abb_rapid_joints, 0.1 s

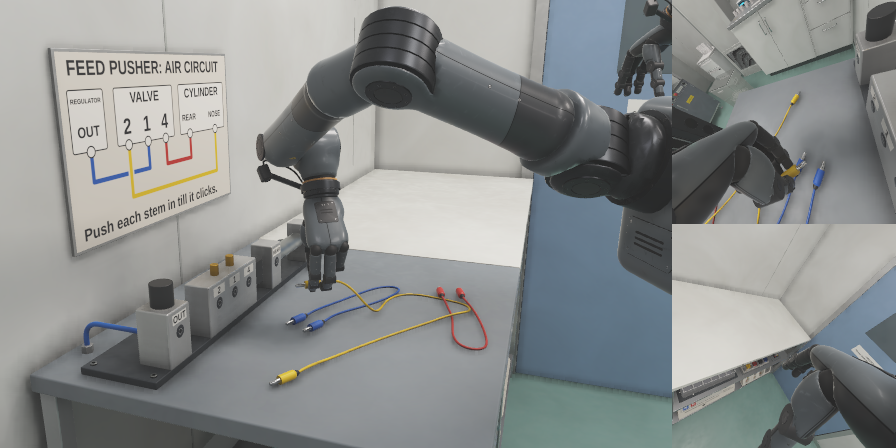R joints 82 67 -33 98 -105 102 -137, 535 -151 379, 0 0 -100, 100 0 0, 96, tips 17 -13 122, 29 106 124, 6 107 125, -18 107 121. L joints 55 123 -85 98 -68 87 -7, 302 552 82, 25 4 -97, 95 16 26, 6, tips 16 -36 123, 25 -60 124, 6 -58 124, -14 -43 56. Torso joints 620. Base. Camera -625 645 430, 96 -13 -26, -13 -99 0
T_ROB_R: MoveAbsJ [81.5,66.8,-33.3,97.8,-105.0,102.3,-137.2], vmax, fine, tool0;
T_ROB_R: g_MoveTo 96.0;
T_ROB_R: Set_thumb [16.8,-12.7,121.9];
T_ROB_R: Set_index [29.1,105.9,123.5];
T_ROB_R: Set_middle [5.6,107.0,124.6];
T_ROB_R: Set_ring [-18.0,106.8,121.1];
T_ROB_L: MoveAbsJ [55.1,122.8,-84.7,98.3,-68.3,86.5,-6.8], vmax, fine, tool0;
T_ROB_L: g_MoveTo 6.4;
T_ROB_L: Set_thumb [16.2,-36.3,122.8];
T_ROB_L: Set_index [24.7,-60.0,124.2];
T_ROB_L: Set_middle [5.6,-58.3,124.3];
T_ROB_L: Set_ring [-13.6,-43.0,56.3];
Set_torso [620.1];
Set_base [0.0,0.0,0.0];

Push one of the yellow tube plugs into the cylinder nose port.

T_ROB_L: MoveAbsJ [56.5,118.0,-80.9,99.2,-71.1,83.7,-8.4], vmax, fine, tool0;
T_ROB_L: g_MoveTo 0.0;
T_ROB_L: Set_thumb [18.9,-50.3,117.8];
T_ROB_L: Set_index [23.7,-52.3,121.6];
T_ROB_L: Set_middle [5.6,-50.7,120.8];
T_ROB_L: Set_ring [-13.5,-43.1,56.1];
Set_base [-0.1,0.0,0.0];
